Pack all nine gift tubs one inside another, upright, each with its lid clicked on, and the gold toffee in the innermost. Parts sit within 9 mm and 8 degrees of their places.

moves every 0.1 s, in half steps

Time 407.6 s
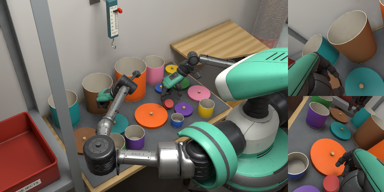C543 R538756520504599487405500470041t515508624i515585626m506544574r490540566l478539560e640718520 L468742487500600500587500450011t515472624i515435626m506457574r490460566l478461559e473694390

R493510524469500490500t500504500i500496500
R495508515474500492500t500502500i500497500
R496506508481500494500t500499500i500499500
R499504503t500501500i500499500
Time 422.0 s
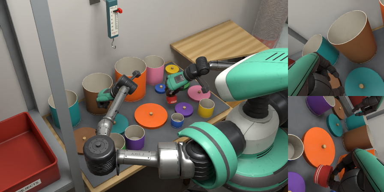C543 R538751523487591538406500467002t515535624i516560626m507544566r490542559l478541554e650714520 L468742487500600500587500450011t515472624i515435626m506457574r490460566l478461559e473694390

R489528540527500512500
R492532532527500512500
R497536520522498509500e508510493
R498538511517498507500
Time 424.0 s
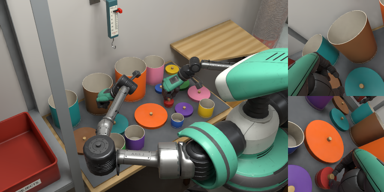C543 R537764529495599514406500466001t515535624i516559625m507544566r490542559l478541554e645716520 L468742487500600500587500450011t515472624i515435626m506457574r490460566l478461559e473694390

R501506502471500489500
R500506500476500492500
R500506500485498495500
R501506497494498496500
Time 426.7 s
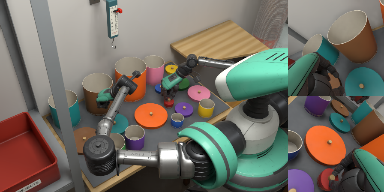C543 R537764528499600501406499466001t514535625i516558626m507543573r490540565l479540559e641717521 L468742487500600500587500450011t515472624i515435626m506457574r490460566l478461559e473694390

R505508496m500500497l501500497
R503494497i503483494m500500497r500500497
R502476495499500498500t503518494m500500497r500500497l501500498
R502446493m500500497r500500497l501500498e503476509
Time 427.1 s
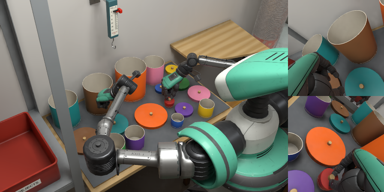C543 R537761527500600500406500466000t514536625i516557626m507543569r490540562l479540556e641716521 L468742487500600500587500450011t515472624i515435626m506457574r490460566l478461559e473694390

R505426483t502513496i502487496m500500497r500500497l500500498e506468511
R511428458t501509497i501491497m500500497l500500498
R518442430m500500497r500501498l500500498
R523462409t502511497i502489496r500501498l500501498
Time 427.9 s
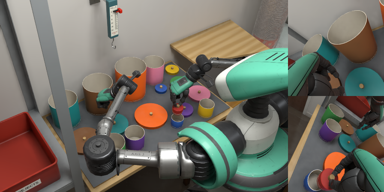C543 R545746498500600501406500466000t514535625i516557626m507544564r490541557l478541551e648711522 L468742487500600500587500450011t515472624i515435626m506457574r490460566l478461559e473694390

R508526469i503483494m500501499r500501499l500501499
R502520489t502516495i502485495
Rt502511497i502490497r499501499
Rt502509498i502491497r499501500l501500500
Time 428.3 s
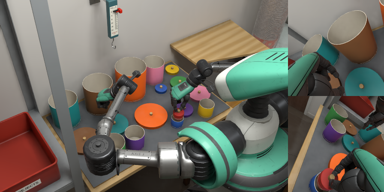C543 R545749496500600500406500466001t514536625i516558626m507545563r490542556l478542551e649712521 L468742487500600500587500450011t515472624i515435626m506457574r490460566l478461559e473694390

Rm500499501r500501501l501500501
Ri501491497r500500501
Rt501510497m500499502r500500501l500499501
R501502502
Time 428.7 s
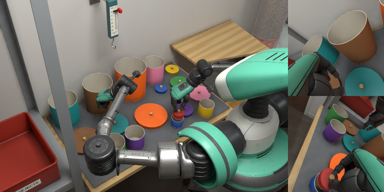C543 R545749496500600500406500466001t515535625i516558626m507544564r490542557l478541552e649712521 L468742487500600500587500450011t515472624i515435626m506457574r490460566l478461559e473694390

R499506504
R499512509
R498518507
R499522503
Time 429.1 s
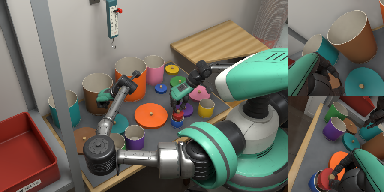C543 R545752497500600500406500466001t514535625i516558626m507544565r490542557l478541552e649713521 L468742487500600500587500450011t515472624i515435626m506457574r490460566l478461559e473694390

R500524500e502500499
R499526498
R500526500
R501528497
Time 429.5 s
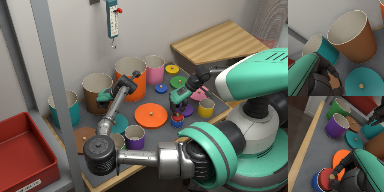C543 R545758497500600500406500466001t514535625i516558626m507544565r490542557l478541552e649714520 L468742487500600500587500450011t515472624i515435626m506457574r490460566l478461559e473694390

R501528497
R501526497
R501520497
R502514499t501507498i501493498
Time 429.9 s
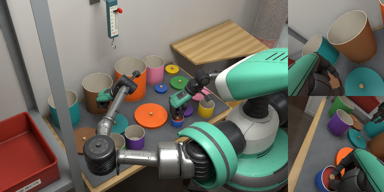C543 R545763497500600500406500466001t514535625i516558626m507544565r490542557l478541552e650716520 L468742487500600500587500450011t515472624i515435626m506457574r490460566l478461559e473694390

Rt500502500i500498500
R500504500t500499500i500501500
Rt500499500i500502500
Rt500498500i500503500
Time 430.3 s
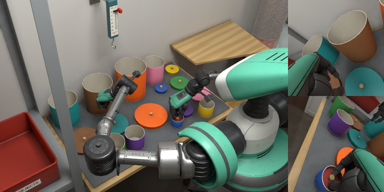C543 R545763497500600500406500466003t514534625i516559626m507544565r490542557l478541552e650716519 L468742487500600500587500450011t515472624i515435626m506457574r490460566l478461559e473694390

Rt500498500
Rt500495500i499506500m500500502r500499502l500500501
Rt501496499i499505499m500499505r500498503l501499504
Rm500500504r500497504l500499503
Rm499501504r500498504
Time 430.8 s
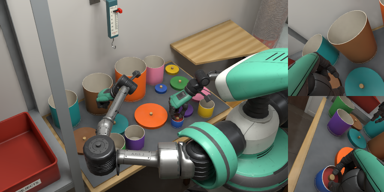C543 R545763497500600500406500466007t515531624i516562625m507544569r490540560l478540555e650716519 L468742487500600500587500450011t515472624i515435626m506457574r490460566l478461559e473694390

R502500499i499503500m499501503l500500502
R502494499t500502500i499501500m500499505r500501504l501499504
R500488500t501508498i501494498m500499502r500501502l501499503
R500482500t501514496i502487496m500500497r500501498l501500499
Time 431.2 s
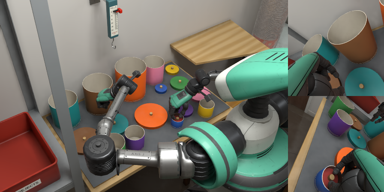C543 R545762497500600500406500466005t515533624i515562624m506543573r490540565l478539558e650716520 L468742487500600500587500450011t515472624i515435626m506457574r490460566l478461559e473694390

R499482498t501513496i502487496m500500497
R500478500t499494502i499506502m500500502r500500502l500500502
R500478500t500494503i499507503l500500503
R500484500t500501500i500500501m500500501r500500501l500500501
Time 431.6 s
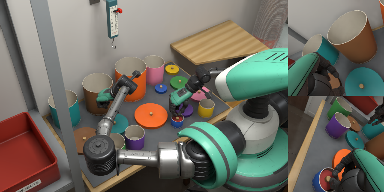C543 R545758496500600500406500466001t515536623i516559624m506543573r490540565l479539559e650715520 L468742487500600500587500450011t515472624i515435626m506457574r490460566l478461559e473694390

R500494500t500496501i500502501m500500501r500500501l500500501
Ri499503501
hold
R500498500t500495501i499505501 L502496499
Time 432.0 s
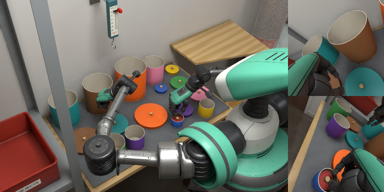C543 R545757497500600500406500466005t515533624i515561625m506544574r490540566l478539560e650714520 L468742487500600500587500450011t515472624i515435626m506457574r490460566l478461559e473694390

R500484500t500495500 L505482502
R503466503i500503500 L516468509
R510448511t500498500 L538460523502502499500
R520434521 L560464536502504499500e504484541
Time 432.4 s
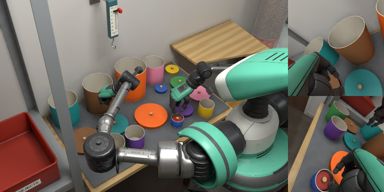C543 R546751497500600500406500466011t515528624i515564626m506544574r490540566l478539560e650712521 L472737489500600501586500450011t515472624i515435626m506457574r490460566l478461559e474693392

R531424534 L579474549503504497500
R541420543 L588484556503504497500
R548422551 L590496562503504497500
R549424555 L587498565504504499500e524500581
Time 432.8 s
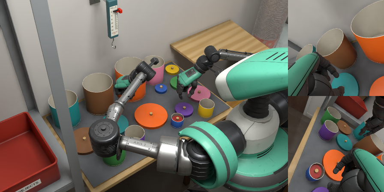C543 R554735506499600500406500466011t515528625i515565625m506544574r490540566l478539560e657705521 L489733500502600503585500447011t515472624i515435626m506457574r490460566l478461559e476692406

R552426556 L584500568504506499500e531496582
R552426556 L581498573505506496500e534498577
R552424556 L574496578507506495500e540500577
R552428556 L569500582505506496500e546502575
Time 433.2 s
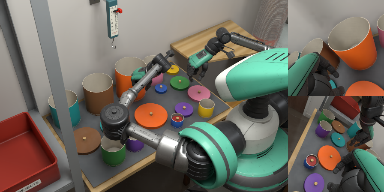C543 R565720517499600500406500466011t515528625i515565625m506544574r490540566l478539560e665699519 L506733515504600506583499444011t515472624i515435626m506457574r490460566l478461559e484692423

R552426556 L563496588506506498500
R552426556 L558498592506506498500
R552426556e509476497 L552500594508506497500
R551428554 L548506593508506497500
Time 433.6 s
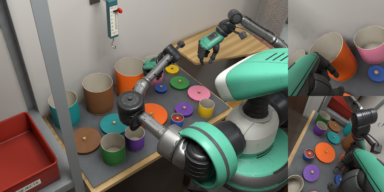C543 R575704529499600500406499466011t515528625i515565625m506544574r490540566l478539560e668694518 L519733534507599508580499440011t515472624i515435626m506457574r490460566l478461559e496692439

R548432551 L541522592506504498500
R541440545 L534546584506504498500
R532454535 L526572567506504498500
R521468524 L517588547506504498500e548536521
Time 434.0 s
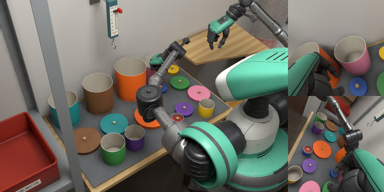C543 R584692538499600500406499466011t515528625i515565625m506544574r490540566l478539560e667691518 L527741551509599510578499438011t515472624i515435626m506457574r490460566l478461559e512696450

R510484511 L509594526506504498500e529538509
L503588514506504498500
L500572506
L499550503
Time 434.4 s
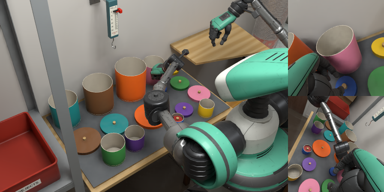C543 R586690540500600500406500466011t515528625i515565625m506544574r490540566l478539560e667690519 L528759556511599512577500436011t515472624i515435626m506457574r490460566l478461559e518703451

L498526501
hold
L499500498
hold
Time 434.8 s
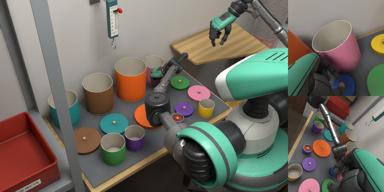C543 R586690540500600500406500466011t515528625i515565625m506544574r490540566l478539560e667690519 L528763556511599513577500436011t515472624i515435626m506457574r490460566l478461559e519705451

hold
hold
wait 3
L499510498
L499520498
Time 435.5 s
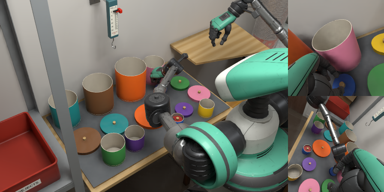C543 R586690540500600500406500466011t515528625i515565625m506544574r490540566l478539560e666690519 L528764556511599513577500436011t515472624i515435626m506457574r490460566l478461559e518705451

L499524498
L500520500
L500518500
L500514500
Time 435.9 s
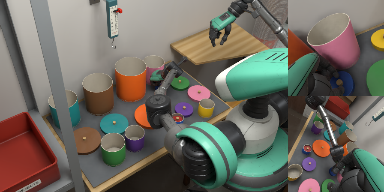C543 R586690540500600500406500466011t515528625i515565625m506544574r490540566l478539560e666690519 L528768556511599513577500436011t515472624i515435626m506457574r490460566l478461559e520708451

hold
hold
L500504500t500497500i500503500
Lt500495500i500505500
Li500506500
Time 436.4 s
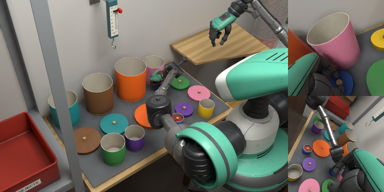C543 R586690539500600500406500466011t515528625i515565625m506544574r490540566l478539560e667690519 L528768556511599513577500436008t515470624i515436626m506457574r490460566l478461559e520708451

Lt500495500i500507500
Lt500501500i501508499
Li501509499
L501504497499500498500i501510499
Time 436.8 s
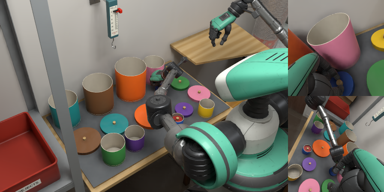C543 R586690539500600500406500466011t515528625i515565625m506544574r490540566l478539560e666690519 L528768556510599513577501436005t515469624i516442626m506457574r490460566l478461559e520708451

Li501507499
Lt500494499i501507497
Lt501488497i502511495m500500497r500500498l501500498
Lt502483495i503515493r500500497
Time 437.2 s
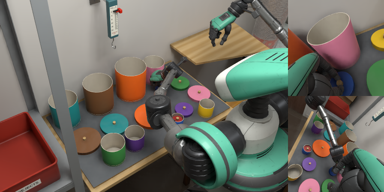C543 R586690539500600500406500466011t515528625i515565625m506544574r490540566l478539560e666690519 L528768556511598513577500436003t515468624i516444626m506456573r490460565l479461558e520708451

L502488499m500500497l501499497
L501472496500502500500i503516494m500500497r500500497
L504452482500504500500t501487496i502513495m500500497r500500497l501500498
L511444460500508500500t501492498i501508497m500500497l500500498e440474475
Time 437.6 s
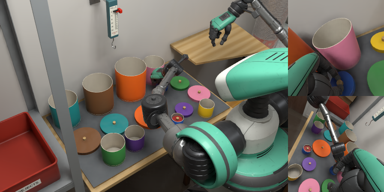C543 R586690540500600500406500466011t515528625i515565625m506544574r490540566l478539560e667690519 L529762553511599513575500434002t515468624i517445626m506456569r490460561l479460555e516706450

R499498498 L518450432500512500500t501493498m500500497r500500497l500500498e422476460
L523464409500514500500t502491498i501509497m500500497l500500498e416484447
L527478397497518499500t502489497i501511496m500500497r500499497l500499498e420492441
L528482394497520499500t502488497i501512496m500500497l500499498e430494440
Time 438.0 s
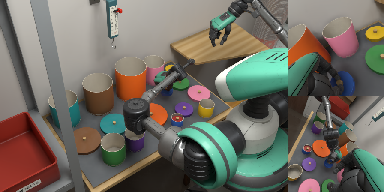C543 R586690540500600500406500466011t515528625i515565625m506544574r490540566l478539560e667690519 L534755535512598513568501426003t515468624i516444626m506456565r490459558l479460553e499703440

L528484394497520499500t502486496i502514495e439494441
L531482396497520499500t502485495i503515494m500499498r499499499l500499499e448494442
L530484394497518499500l500499499e455494444
L529484396497518499500e459494444
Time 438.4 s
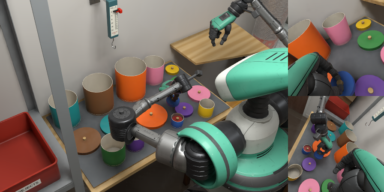C543 R586690540500600500406500466011t515528625i515565625m506544574r490540566l478539560e666690519 L540751513514598511557501418003t515467624i518445626m506455563r490458557l478458551e488701428

L527490401497516499500i501515494r500499499e467496448
L526498412497514499500e474500456
L520510436e482504468
L511524460498506501500
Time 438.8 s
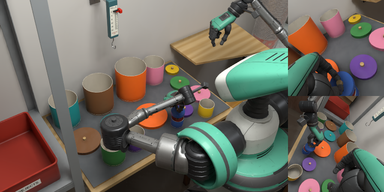C543 R586690539500600500406500466011t515528625i515565625m506544574r490540566l478539560e666690519 L544752497515598510551501414003t515468624i516445626m506455563r490458556l478458551e482702419

L505518483t503487496i502512495r500499499
Lt502492498i501508498
Lt502493498i501506498r500499500
Li501507498m500500501r500500501l500500501
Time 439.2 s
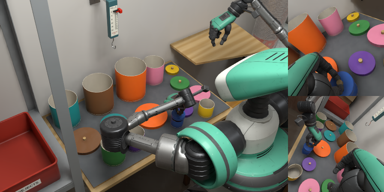C543 R586690540500600500406500466011t515528625i515565625m506544574r490540566l478539560e666690519 L544754496515599509550500413003t515468624i516444626m506455563r490457556l478458551e482703417

L499500498
L497506499r500501501
L497514499
L498518501
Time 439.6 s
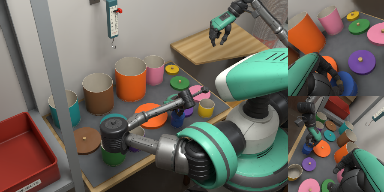C543 R586690540500600500406500466011t515528625i515565625m506544574r490540566l478539560e666690519 L544756496515599509550500413003t515468624i516444626m506455564r490458557l478458552e482703417

L498518501
L500518500
L500520500
L502520499
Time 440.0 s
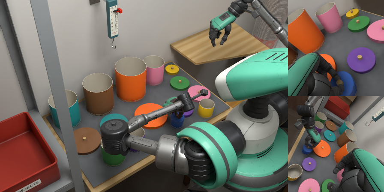C543 R586690540500600500406500466011t515528625i515565625m506544574r490540566l478539560e666690519 L544760496515599509550500413003t516468624i516444626m506455564r490458557l478458552e482705417

L499520498
L501522497m500500501
L499528498t501490498i502509497
Lt500489497i502512496m500500499r500499499
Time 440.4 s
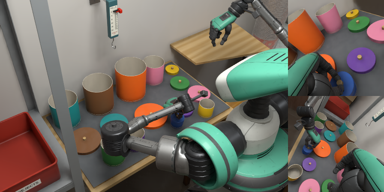C543 R586690539500600501406500466011t515528625i515565625m506544574r490540566l478539560e666690519 L544760496515598510550502413003t516468624i516444626m506455565r490458557l478458552e482706417

Lt500487497i502513495l501500499
Lt500486496i502514494
Lt501485496i503516494
L499526498
L499516498
L501504497e499494503
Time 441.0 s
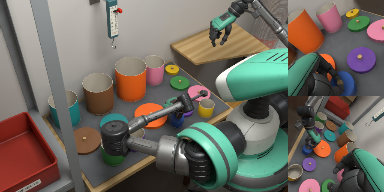C543 R586690539500600500406500466011t515528625i515565625m506544574r490540566l478539560e667690519 L544760496515598509550501413003t516468624i517445626m506455563r490457556l479458551e482706417

L501490497
L502472499
L505446502t501487496i501513495
L512432504t501492498i500509497
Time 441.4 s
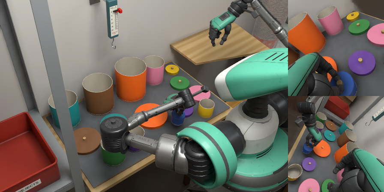C543 R586690540500600500406500466011t515528625i515565625m506544574r490540566l478539560e666690519 L545753497515599509550500413003t515468624i516445626m506455563r490457556l479458551e482703418

L531426516t502493498i501507497e515466537
L555432529m500500501r499500501l500500501e532468561
L575450544t501493498e549476578
L587470548e562488584
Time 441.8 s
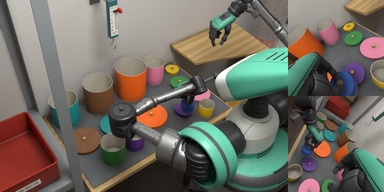C543 R586690540500600500406500466011t515528625i515565625m506544574r490540566l478539560e667690519 L557741503515599509550500413004t516468624i516444625m506455564r490457557l478458552e488697429

L591480548e572492583
L591482546e575494573
L586484544t501492498i501508498m500500501e575492562
L575492539t501490498i501510497m500500499e569494550
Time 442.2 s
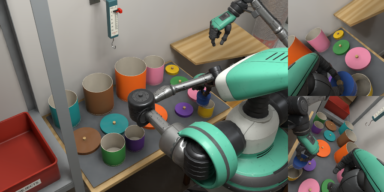C543 R586690540500600500406500466011t515528625i515565625m506544574r490540566l478539560e666690519 L575737513515599508550500413004t515468624i516444626m506455564r489457557l478458552e503696444

L552510528t501489497i501511496r500500499
L529522515t501487496i502513495l500500499
L510518505t502486496i503514495
Lt501491498i501509497
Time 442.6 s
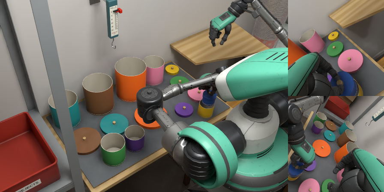C543 R586690540500600500406500466011t515528625i515565625m506544574r490540566l478539560e666690519 L581741516515599508550500413003t515468624i517445626m506455563r490457556l478458551e511697449

Lt501493498i501507497
L500500500m500500501l501500501
Lr500500501
R500500500 Li501507498
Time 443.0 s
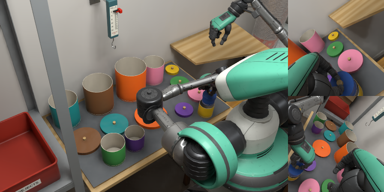C543 R586690540500600500406500466011t515528625i515565625m506544574r490540566l478539560e666690519 L581741516515599509550500413004t515468624i516444625m507455564r490457557l478458552e511697449

hold
hold
L497506499
L495516498
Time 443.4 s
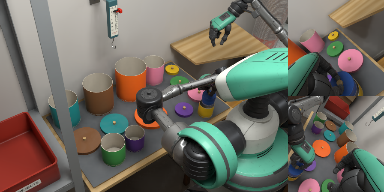C543 R586690540500600500406500466011t515528625i515565625m506544574r490540566l478539560e666690519 L581742516515599509550500413004t515468624i516444626m507455564r490457557l478458552e511697449

L495524498
L497526499
L500532500
L502540499
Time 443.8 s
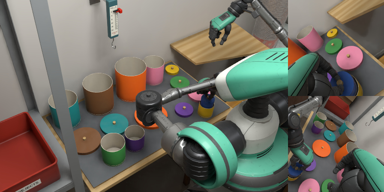C543 R586690540500600500406500466011t515528625i515565625m506544574r490540566l478539560e666690519 L580748516515598509550500413004t515468624i516444626m507455564r490457557l478458552e510700448

L502540499
L500538500e502536495
L500532500e502536493
L501532496e503540490
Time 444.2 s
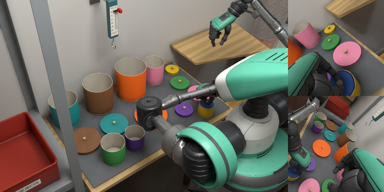C543 R586690540500600500406500466011t515528625i515565625m506544574r490540566l478539560e666690519 L580756516515599509550500413004t515468624i516444626m507455564r490457557l478458552e511706447

L501524496e503534490
L501520497t501494499i501507498m500500501e504532492
L502510499t500498499i500503499e502518495
Lt500501500i500499500m500500499
